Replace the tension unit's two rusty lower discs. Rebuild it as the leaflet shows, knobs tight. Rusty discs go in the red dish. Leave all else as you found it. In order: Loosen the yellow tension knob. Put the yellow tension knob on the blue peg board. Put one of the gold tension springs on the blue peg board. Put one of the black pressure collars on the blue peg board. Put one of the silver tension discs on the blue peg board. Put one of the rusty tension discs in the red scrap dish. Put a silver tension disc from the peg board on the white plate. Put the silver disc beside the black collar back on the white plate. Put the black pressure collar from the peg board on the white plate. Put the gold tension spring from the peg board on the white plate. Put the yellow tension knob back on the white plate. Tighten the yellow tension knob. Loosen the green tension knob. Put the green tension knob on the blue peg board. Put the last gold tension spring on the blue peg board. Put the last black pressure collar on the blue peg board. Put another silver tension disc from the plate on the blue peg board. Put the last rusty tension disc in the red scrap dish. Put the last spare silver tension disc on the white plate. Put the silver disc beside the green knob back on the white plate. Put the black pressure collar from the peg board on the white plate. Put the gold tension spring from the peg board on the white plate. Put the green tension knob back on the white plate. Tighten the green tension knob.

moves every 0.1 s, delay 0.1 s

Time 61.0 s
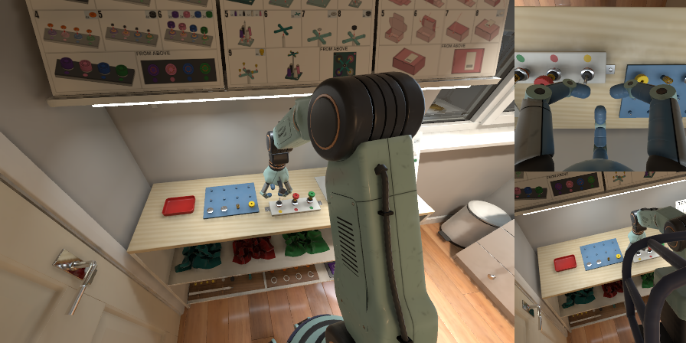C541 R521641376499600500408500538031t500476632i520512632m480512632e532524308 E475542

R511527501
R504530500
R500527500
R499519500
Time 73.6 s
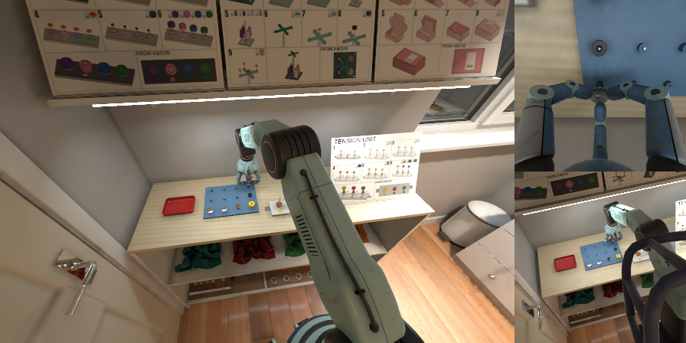C541 R490655406500600500408500539022t500479632i515509632m485509632e516555332 E475542

hold
R500501500
hold
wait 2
R500503500498500498500
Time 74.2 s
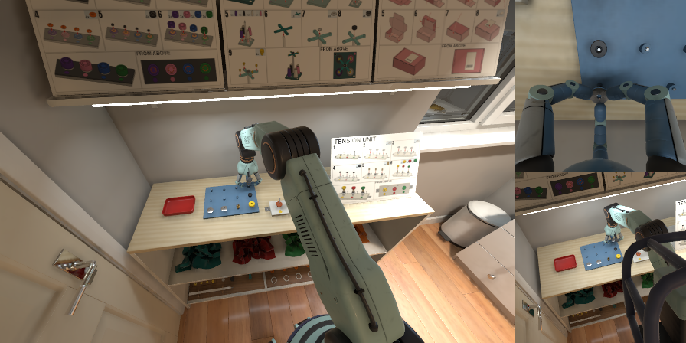C541 R490656406500600500408500538022t500479632i515509632m485509632e516556332 E475542

R500507500496500496500
R499509500497500497500
R499507500
R500506499
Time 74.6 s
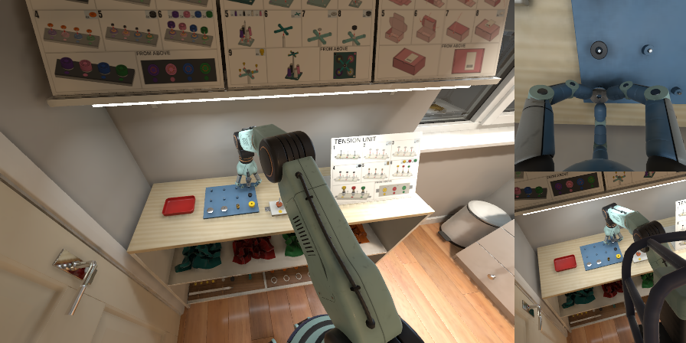C541 R490658406503600496408505538022t500479632i515509632m485509632e515560334 E475542

R501504500
R500502500
R500501500
hold
